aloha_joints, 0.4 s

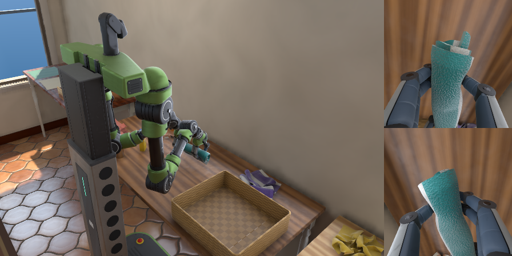R joints -25 -4 122 -19 -77 -155, 471 -82 903, 8 0 -100, -100 4 -8, 18, tips 0 -18 146, 12 18 147, -12 18 147. L joints -31 -5 122 -27 -81 -145, 449 63 902, 8 1 -100, 99 14 8, 16, tips 0 17 146, 12 -16 147, -12 -17 146. Torso joints 629. Base. Camera -564 -1196 1920, 57 66 -48, 76 -65 1
[-0.548, -0.082, 2.136, -0.469, -1.420, -2.535, 0.13, 0.000, 0.017, 0.146, 0.012, -0.016, 0.147, -0.012, -0.017, 0.146, -0.439, -0.070, 2.125, -0.336, -1.342, -2.706, 0.15, 0.000, -0.018, 0.146, 0.012, 0.018, 0.147, -0.012, 0.018, 0.147, 0.629, 0.000, 0.000, 0.000]

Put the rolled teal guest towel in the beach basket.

[-0.618, -0.048, 2.287, -0.503, -1.539, -2.614, 0.11, 0.000, 0.015, 0.145, 0.012, -0.014, 0.146, -0.012, -0.016, 0.146, -0.463, -0.087, 2.333, -0.406, -1.500, -2.714, 0.12, 0.000, -0.016, 0.145, 0.012, 0.016, 0.146, -0.012, 0.016, 0.146, 0.629, 0.000, 0.000, 0.000]
